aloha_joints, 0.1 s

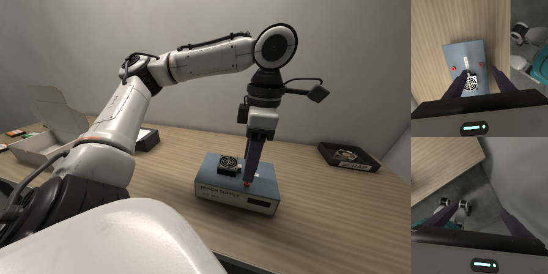R joints -15 142 39 82 -41 106 -155, 397 -315 306, 0 0 -100, 0 -100 0, 128. L joints 128 52 -101 112 119 -100 8, 375 231 153, 0 1 -100, -79 -62 0, 74. Torso joints 206. Base. Head 54 30. Camera 123 73 399, 50 70 -50, 81 -58 0
[2.240, 0.915, -1.768, 1.962, 2.070, -1.740, 0.142, 0.58, -0.268, 2.483, 0.674, 1.427, -0.708, 1.842, -2.713, 1.00, 0.206, 0.000, 0.000, 0.000, 0.951, 0.528]

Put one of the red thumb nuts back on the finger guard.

[2.209, 0.912, -1.774, 1.992, 2.047, -1.700, 0.165, 0.58, -0.268, 2.483, 0.673, 1.428, -0.708, 1.842, -2.713, 1.00, 0.206, 0.000, 0.000, 0.000, 0.950, 0.528]
